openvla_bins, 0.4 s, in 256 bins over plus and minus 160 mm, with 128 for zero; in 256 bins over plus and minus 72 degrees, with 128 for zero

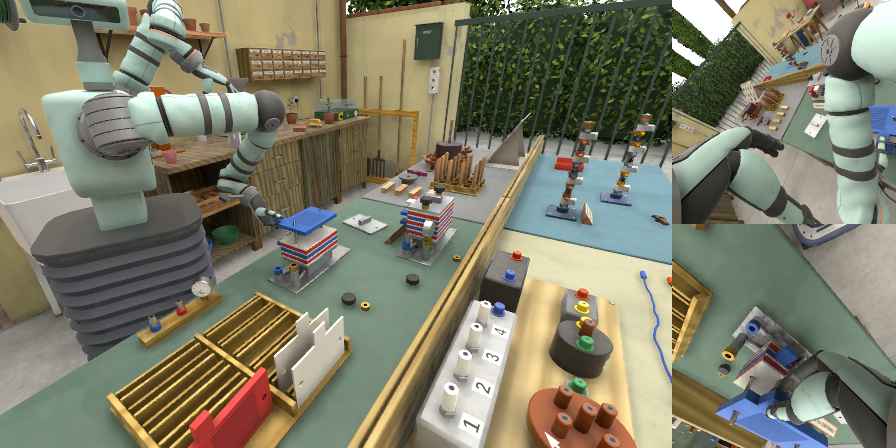R -162 -10 913, 82 20 -53, 19 79 59, 6, tips 11 29 106, 19 46 106, 8 48 107. L -318 -320 874, 1 90 44, -86 24 -46, 81, tips 13 10 103, 18 -89 104, 3 -90 105. Base. Camera 537, -3 -90 -44

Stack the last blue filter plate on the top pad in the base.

129 145 136 134 124 136 0 128 128 128 128 128 128 128 128 128 128 128 128 128 128 128 255 128 128 128 128 128 128 128 128 128 128 128 128
